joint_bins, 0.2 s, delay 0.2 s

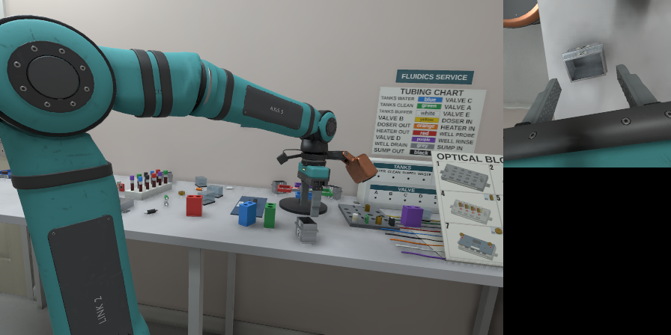R joints 57 -12 110 0 82 35, 317 -391 95, 0 0 -100, 100 -2 0, 76. Base. Camera -320 -126 312, 97 -15 -17, -14 -99 5

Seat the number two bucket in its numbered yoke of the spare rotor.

128 128 133 128 123 127 176 128 128 128
